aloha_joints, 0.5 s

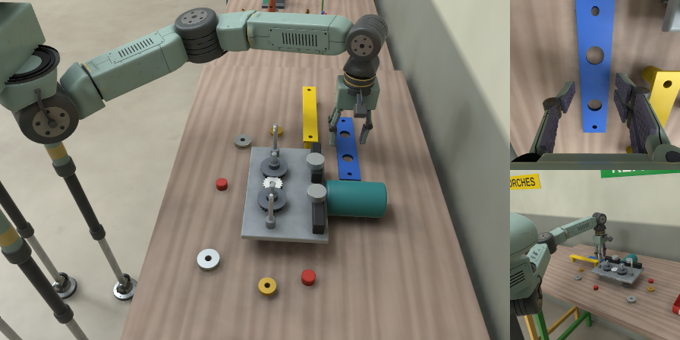R joints -40 99 86 61 84 98 69, 864 105 39, 0 0 -100, -100 0 0, 58. Torso joints 602. Base. Camera 708 -646 670, -6 70 -71, 100 7 -1
[-0.704, 1.734, 1.501, 1.064, 1.460, 1.711, 1.201, 0.48, 0.602, 0.000, 0.000, 0.000]

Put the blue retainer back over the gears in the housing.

[-0.710, 1.721, 1.508, 1.077, 1.467, 1.695, 1.196, 0.48, 0.602, 0.000, 0.000, 0.000]
